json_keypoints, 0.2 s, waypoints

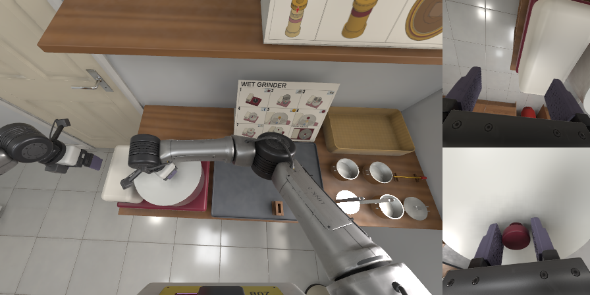R 359 189 1100, 1 0 -100, 64 77 0, 43. L 370 459 1131, 0 0 -100, -5 -100 0, 94. Base. Head 0 69. Camera 216 0 1672, 36 0 -93, 0 -100 0
{"right": {"points": [357.9, 189.3, 1219.8, 338.8, 165.1, 1099.7, 378.5, 213.5, 1099.9]}, "left": {"points": [370.5, 459.5, 1251.3, 367.8, 402.5, 1131.4, 373.1, 516.1, 1131.2]}, "base": [0.0, 0.0, 0.000], "head": [0.000, 1.200]}

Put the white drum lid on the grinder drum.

{"right": {"points": [357.9, 189.3, 1219.3, 334.8, 160.4, 1099.2, 382.3, 218.2, 1099.5]}, "left": {"points": [370.5, 459.5, 1251.6, 367.8, 402.5, 1131.7, 373.1, 516.1, 1131.5]}, "base": [0.1, 0.0, 0.000]}
